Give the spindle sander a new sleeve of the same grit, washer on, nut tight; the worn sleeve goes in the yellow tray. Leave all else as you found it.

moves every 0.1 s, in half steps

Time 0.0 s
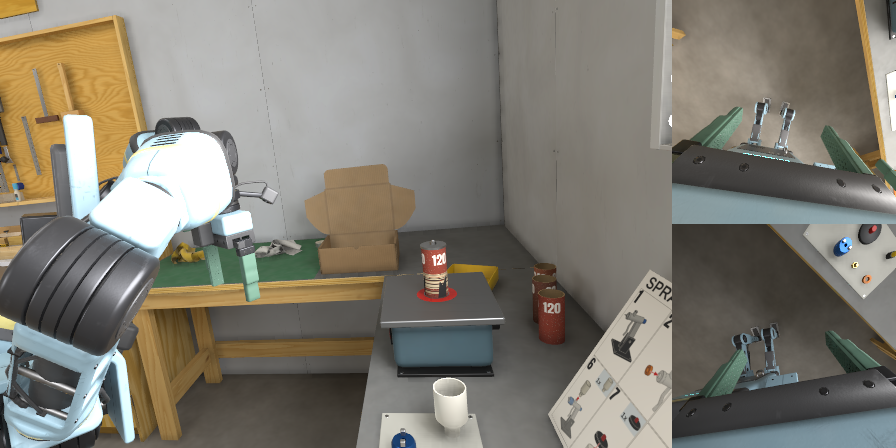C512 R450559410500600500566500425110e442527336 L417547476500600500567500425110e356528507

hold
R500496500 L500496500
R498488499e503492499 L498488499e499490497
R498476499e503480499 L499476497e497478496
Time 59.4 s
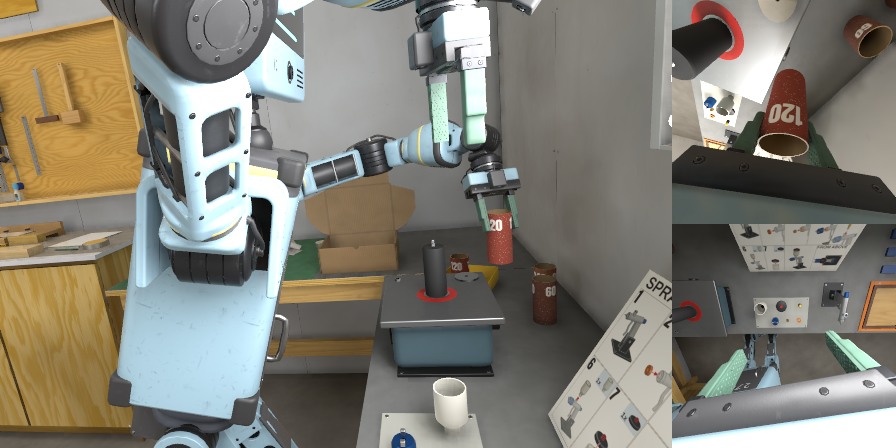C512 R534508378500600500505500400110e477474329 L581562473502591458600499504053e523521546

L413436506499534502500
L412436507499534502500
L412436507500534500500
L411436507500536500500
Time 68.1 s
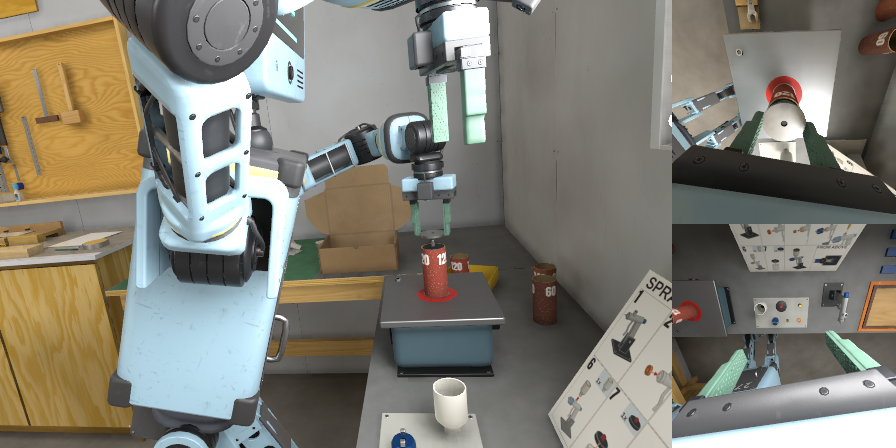C512 R534508378500600500505500400110e477474329 L547564479500600500591500458056e518512551

L500500500
hold
hold
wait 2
L500510500
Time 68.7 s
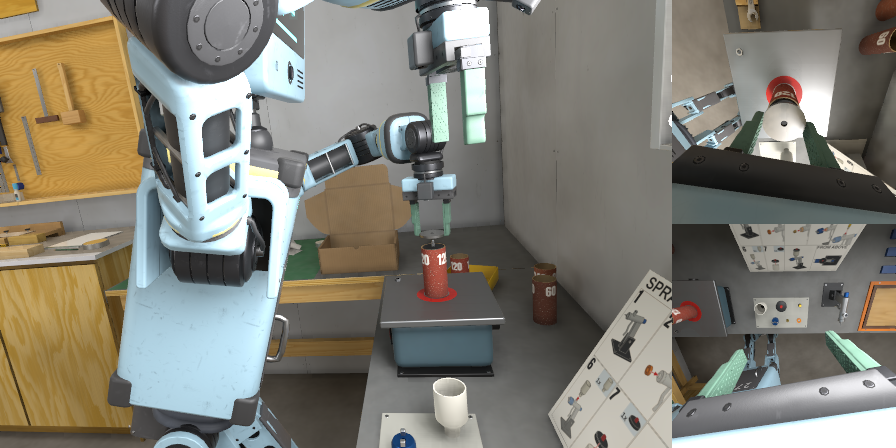C512 R534508378500600500505500400110e477474329 L547564479500600500591500458056e518512551

L500518500
L500522500
L500520500
L500520500
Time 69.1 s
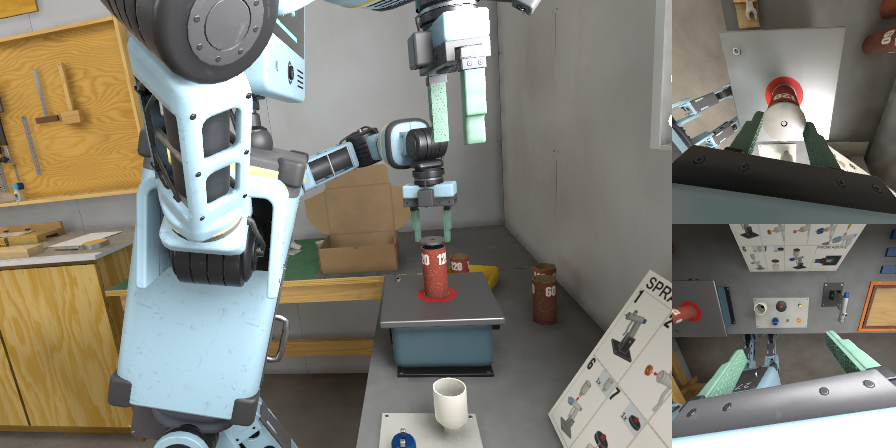C512 R535508378500600500505500400110e477474329 L547568479500600500591500458056e519514552

L500518500e500500500
L500510500
L498502499500500500516
hold
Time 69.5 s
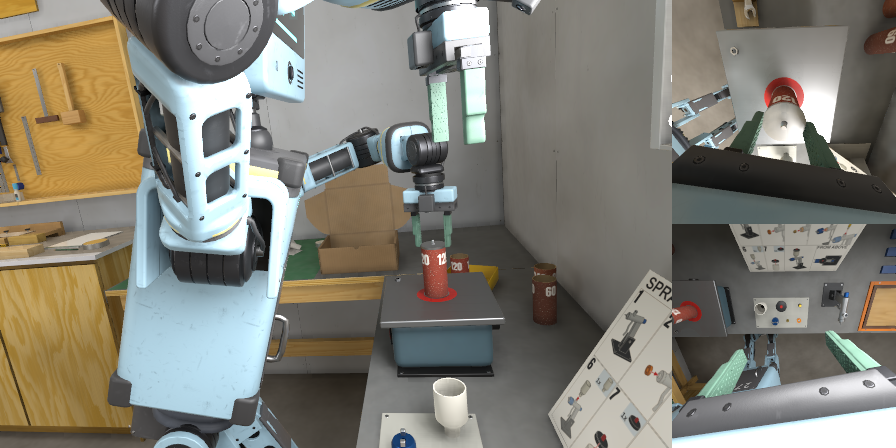C512 R534508378500600500505500400110e477474329 L547570479500600500591500458061e519515552

hold
hold
hold
hold
L500478500
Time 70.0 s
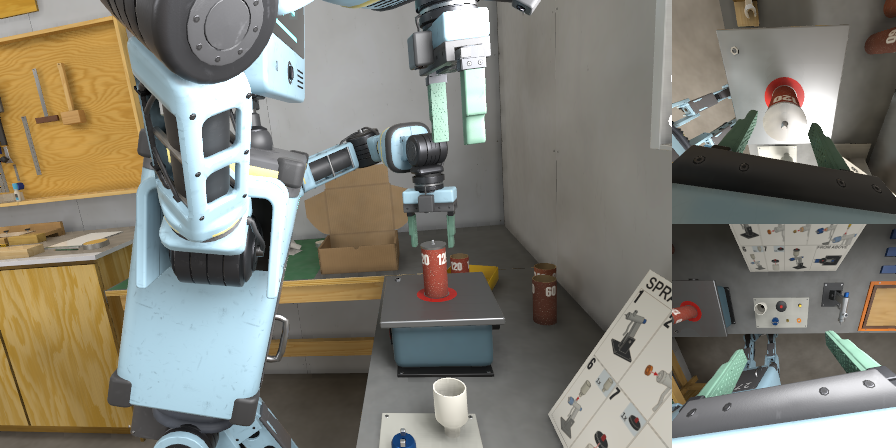C512 R535508378500600500505500400110e477474329 L547570479500600500591500458072e519515552

L497458505500500500491
L483460527
L465476552500500500481
L453500571
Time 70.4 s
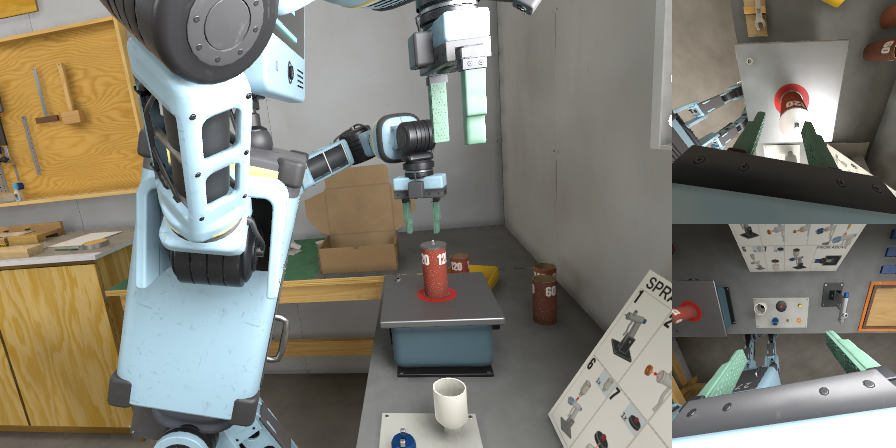C512 R535508378500600500505500400110e477474329 L542563486500600500591500458052e515512557

L447518579500500500487
L445528578
L450532574502502501496
L458552562e443526555
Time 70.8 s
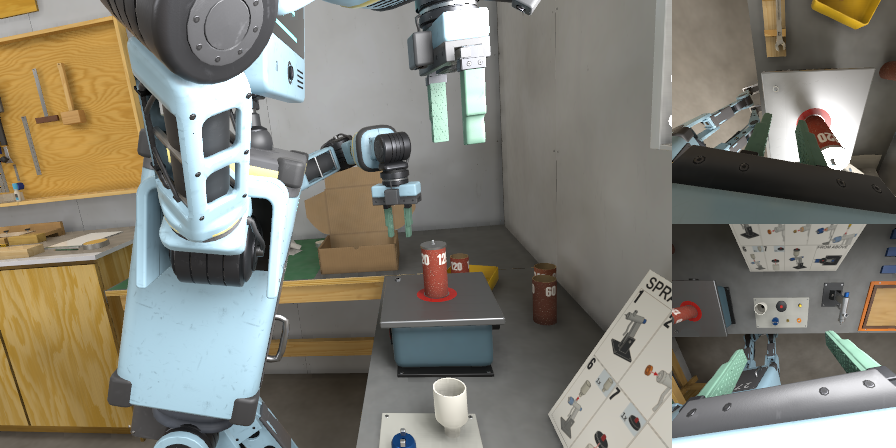C512 R534508378500600500505500400110e477474329 L531570503501600500590499457034e501517573

L468572545
L484580524
L497580507
L500568500
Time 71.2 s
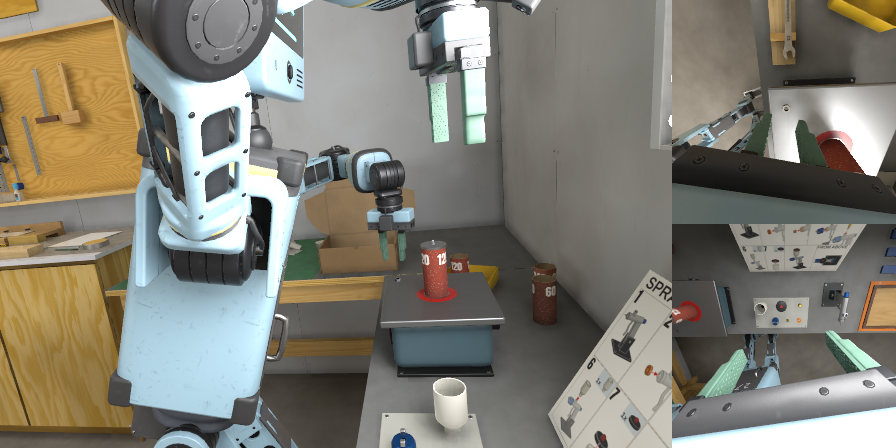C512 R535508378500600500505500400110e477474329 L527587508500600500590500457034e496525578

L501550498
L500526500
L500508500
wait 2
L500500500
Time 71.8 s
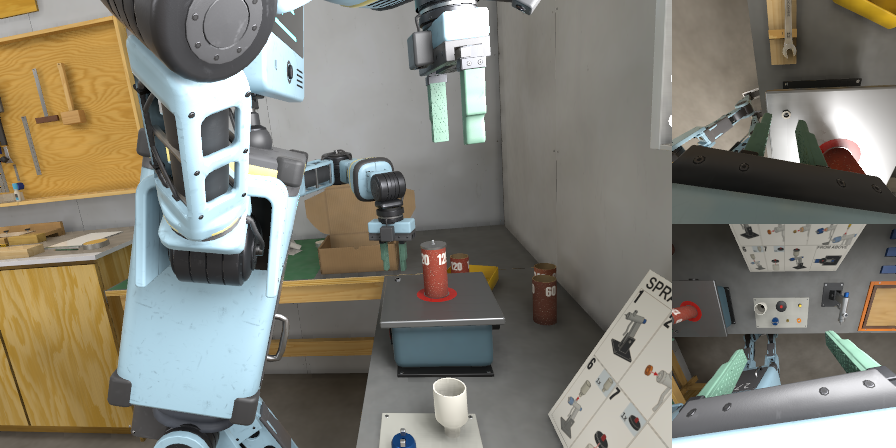C512 R535508378500600500505500400110e477474329 L527592507500600500590500457034e497528578

hold
hold
L503516499500500500492
L505530498
L504534500
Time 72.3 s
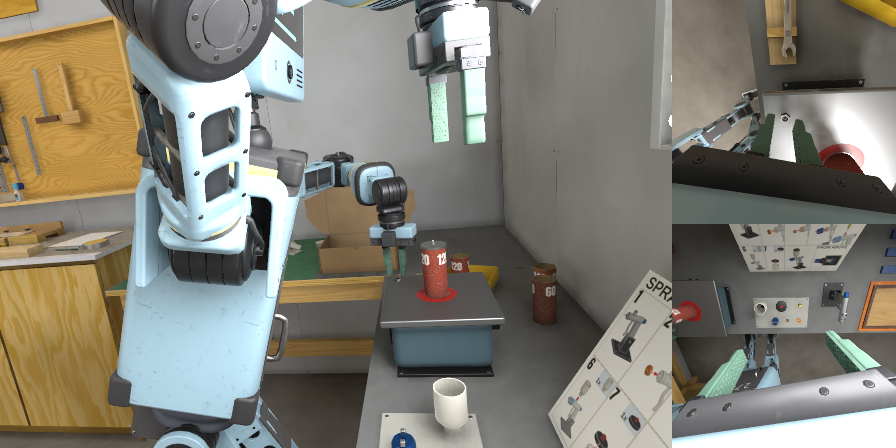C512 R535508378500600500505500400110e477474329 L528596507500600500590500457026e497530578

L503528499e506506496
L500518500
hold
hold
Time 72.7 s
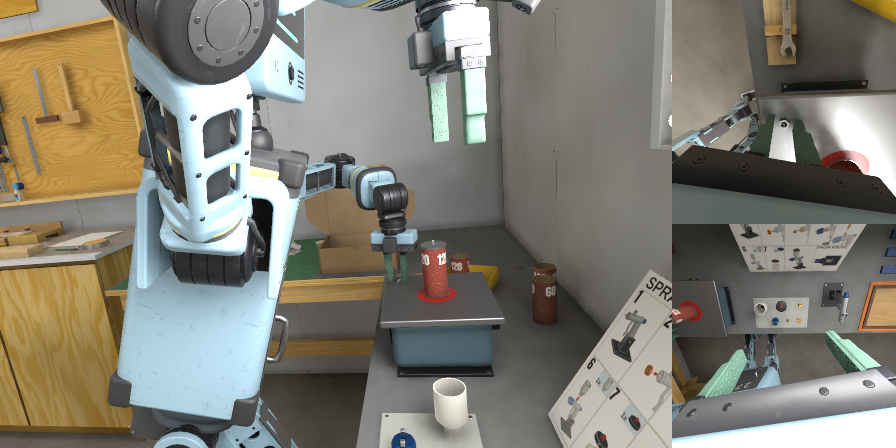C512 R534508378500600500505500400110e477474329 L528599507500600500590500457026e498531577

L500500500500500500474
hold
hold
hold
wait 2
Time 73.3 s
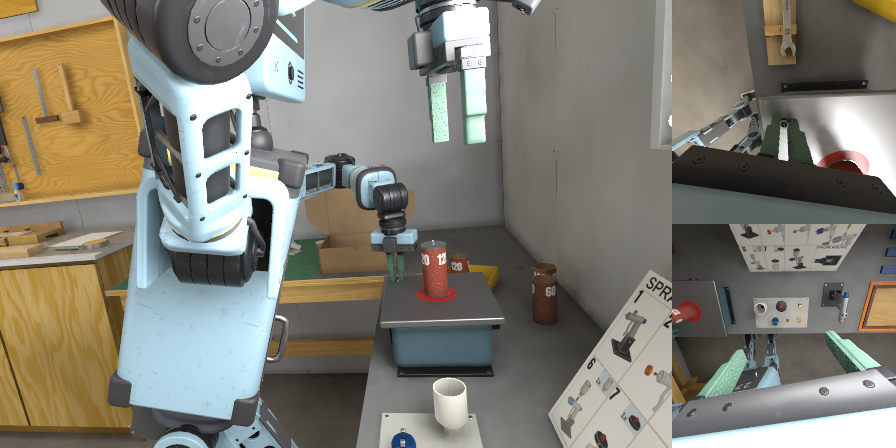C512 R535508378500600500505500400110e477474329 L528599507500600500590500457012e498531577

L500476500
L500448500
L502422496
L504410491
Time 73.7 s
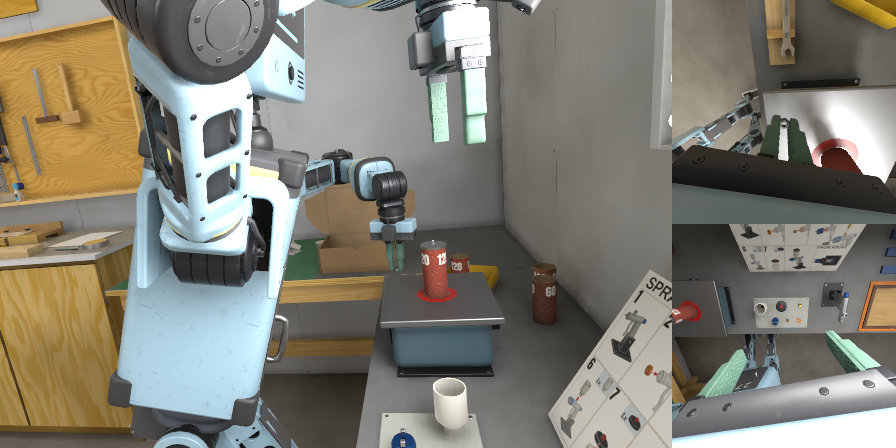C512 R535508378500600500505500400110e477474329 L528590507500600500590500457012e497527578

L516410475500510500500e519454478
L529420456500522500500e538454461
L542436438500532500500e555462444
L548452426499536502500e563470432
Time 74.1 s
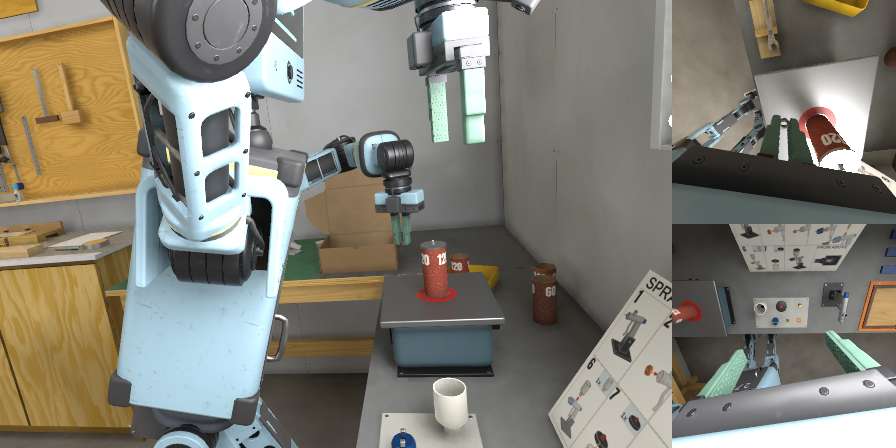C512 R534508378500600500505500400110e477474329 L534572498500600500583500444012e505518570

L552456423500536500500
L550458426500536500500
L541466437500530500500
L532474451498524499500
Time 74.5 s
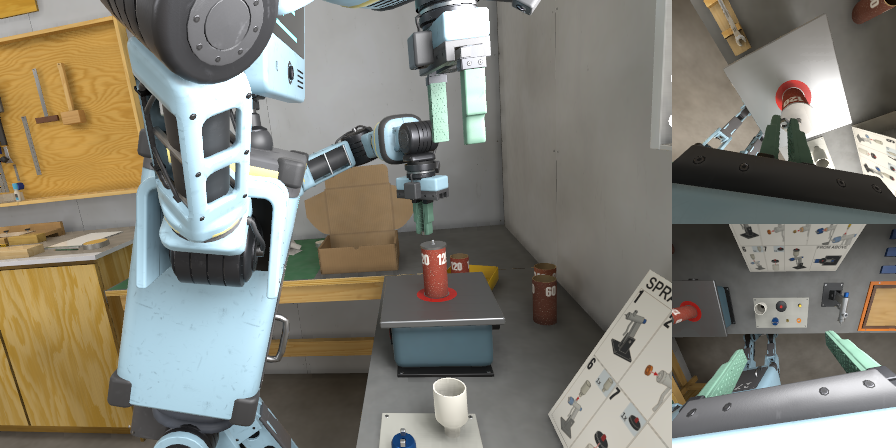C512 R535508378500600500505500400110e477474329 L545563482499600500566501425012e517513554

L519486474
hold
hold
L499500502
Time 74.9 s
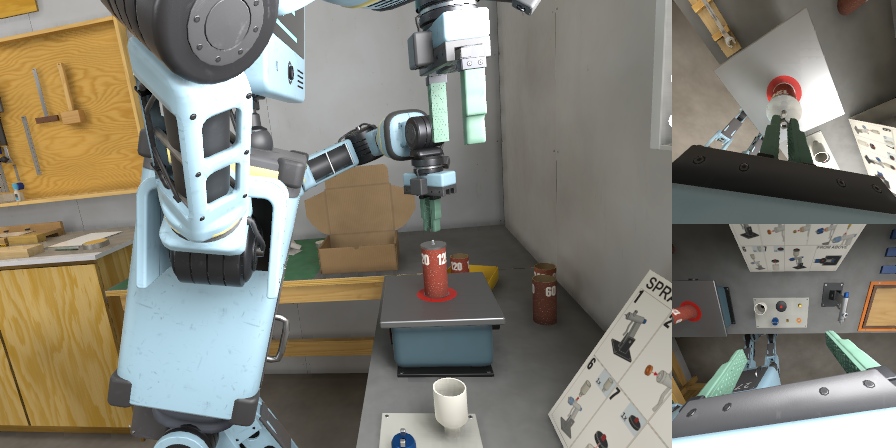C512 R535508378500600500505500400110e477474329 L547561479500600500562500421012e519512551

hold
L500500500500502500500
hold
hold
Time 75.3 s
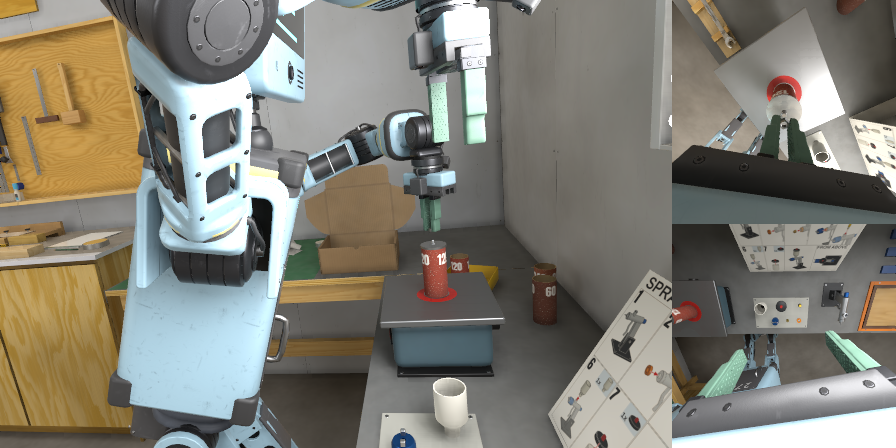C512 R535508378500600500505500400110e477474329 L547561479500600500561500421012e518512551

L500512500
L498522499
L498524499
L500522500
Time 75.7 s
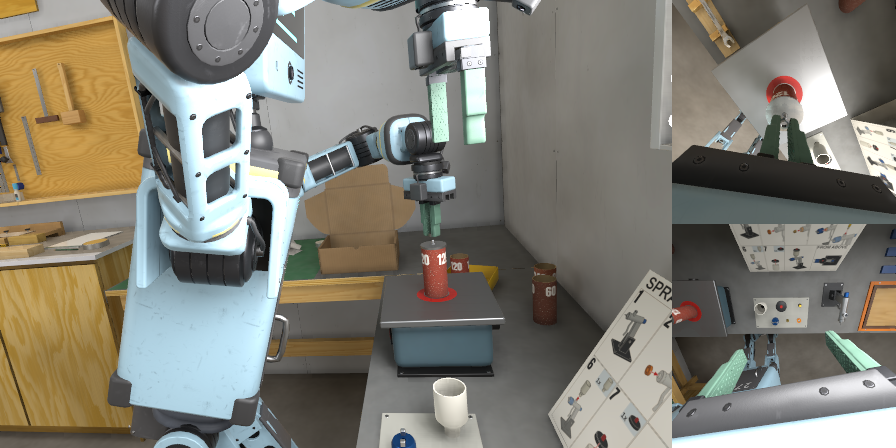C512 R535508378500600500505500400110e477474329 L547565479500600500561500421012e519514552

L500520500
L500516500
hold
hold
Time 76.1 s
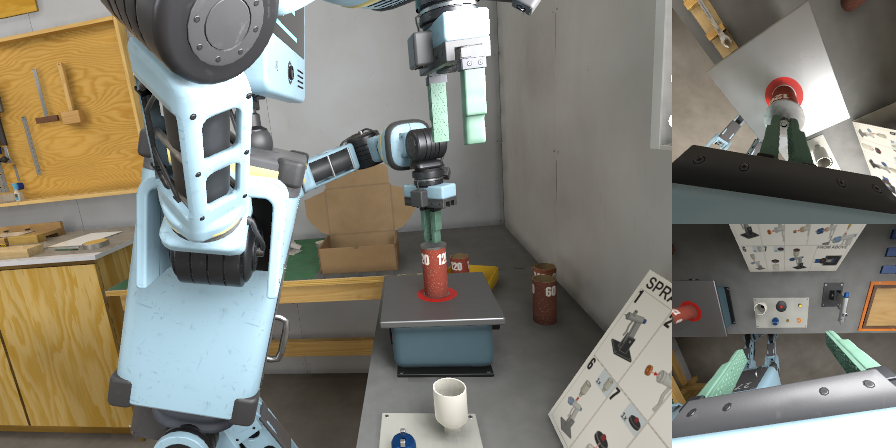C512 R535508378500600500505500400110e477474329 L547568479500600500561500421012e519516552

L500502500
hold
L500502500500524500500
L500502500500568500500e500502500
L500502500500598500500
